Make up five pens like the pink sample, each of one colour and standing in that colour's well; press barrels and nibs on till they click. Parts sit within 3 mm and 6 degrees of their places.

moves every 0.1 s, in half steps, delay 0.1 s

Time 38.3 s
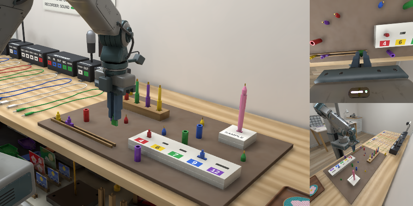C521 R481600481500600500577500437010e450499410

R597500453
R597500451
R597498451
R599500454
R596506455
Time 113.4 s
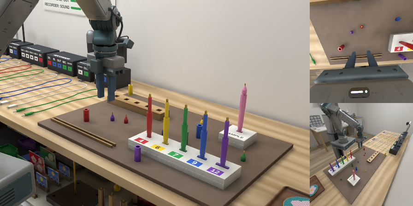C521 R463596507500600500577500436034e450496432

R435544555
R448534542
R463524529
R482512515
hold
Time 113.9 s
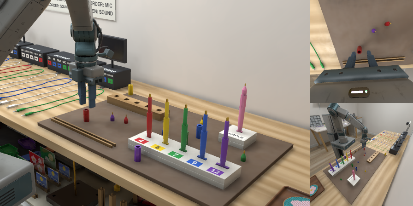C521 R449605518500600500577500437034e451499444

hold
hold
R502516501
R502534501
R502540501
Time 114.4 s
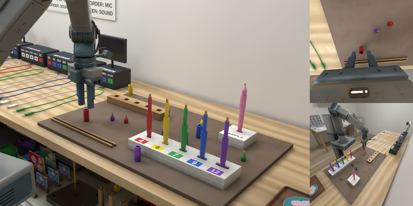C521 R449608519500600500577500436034e453500446

R502534501
R500524500
R500512500
R500504500
hold
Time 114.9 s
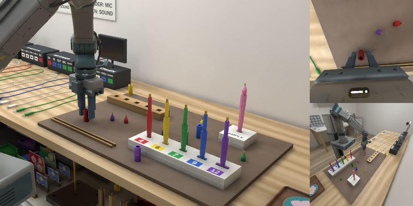C521 R450614519500600500577500437034e455503448

R500500500500500500466
hold
hold
hold
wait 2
R509476493
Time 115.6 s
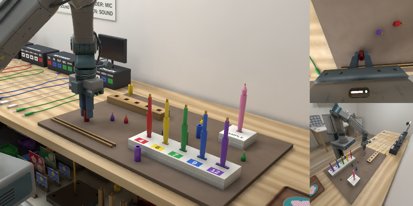C521 R450614519500600500577500437016e455503448

R518452485
R534432472e477470448
R550424463e474470439
R563426453
R569434447
